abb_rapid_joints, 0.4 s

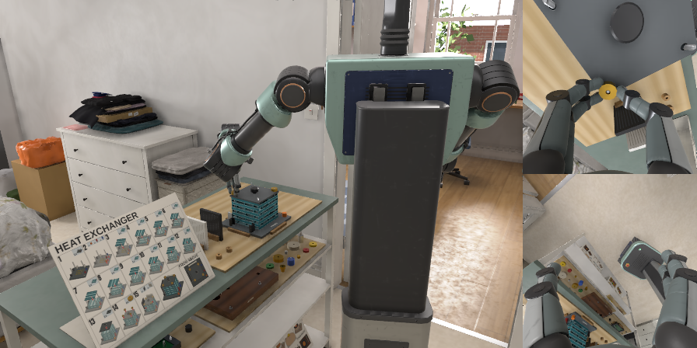R joints 36 -9 77 -9 -113 148, 583 -168 226, -1 0 -100, -83 -56 1, 126, tips 0 -80 143, 12 78 144, -12 79 144. L joints 11 43 83 42 -96 25, 461 503 157, 0 0 -100, -87 -49 0, 16, tips 0 16 145, 12 -17 146, -12 -17 146. Torso joints 917. Base. Camera -1007 158 759, 93 15 -33, 15 -99 -3
T_ROB_R: MoveAbsJ [35.8,-9.5,76.8,-8.5,-113.0,148.3], vmax, fine, tool0;
T_ROB_R: g_MoveTo 126.1;
T_ROB_R: Set_thumb [0.0,-79.9,142.7];
T_ROB_R: Set_index [11.5,78.5,143.9];
T_ROB_R: Set_middle [-11.5,78.8,143.9];
T_ROB_L: MoveAbsJ [11.0,42.9,83.3,42.0,-95.8,25.1], vmax, fine, tool0;
T_ROB_L: g_MoveTo 16.2;
T_ROB_L: Set_thumb [0.0,16.5,144.8];
T_ROB_L: Set_index [11.5,-17.0,146.2];
T_ROB_L: Set_middle [-11.5,-16.6,145.9];
Set_torso [916.9];
Set_base [0.0,0.0,0.0];

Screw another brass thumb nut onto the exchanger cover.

T_ROB_R: MoveAbsJ [35.8,-9.4,76.8,-8.5,-113.0,148.3], vmax, fine, tool0;
T_ROB_R: Set_thumb [0.0,-79.0,143.0];
T_ROB_R: Set_index [11.5,78.8,143.7];
T_ROB_R: Set_middle [-11.5,79.1,143.7];
T_ROB_L: MoveAbsJ [11.2,43.0,82.7,42.3,-95.6,-27.4], vmax, fine, tool0;
T_ROB_L: g_MoveTo 1.5;
T_ROB_L: Set_thumb [0.0,10.8,143.1];
T_ROB_L: Set_index [11.5,-12.9,145.5];
T_ROB_L: Set_middle [-11.5,-12.8,144.6];
